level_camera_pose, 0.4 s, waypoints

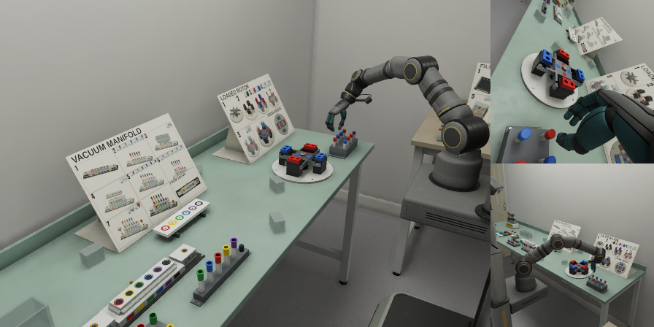R 365 605 1586, 0 100 0, -93 0 -36, 21, tips 13 23 104, 20 56 105, 5 56 105. Base. Camera 1523, -1 43 90, 100 1 0
R591651647500600500407500464021t500500500i500500500m500500500 B500500500

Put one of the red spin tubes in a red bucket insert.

R591665647500600500407500464021t500499500
